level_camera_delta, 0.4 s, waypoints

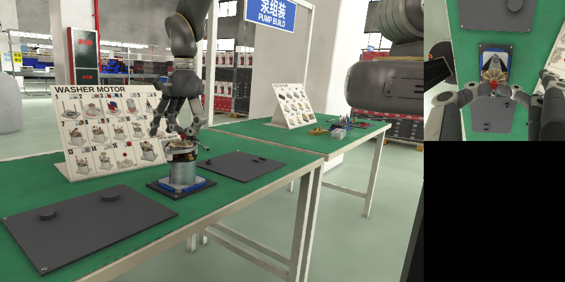R -71 179 784, 2 100 -1, -74 2 67, 9, tips 0 -18 159, 30 99 174, 0 14 160, -30 99 174. Base. Camera 328, 1 24 97, 100 -5 0

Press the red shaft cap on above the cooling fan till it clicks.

R500509499500500500491t500516490i500497502m500477486r500496502 B500500500
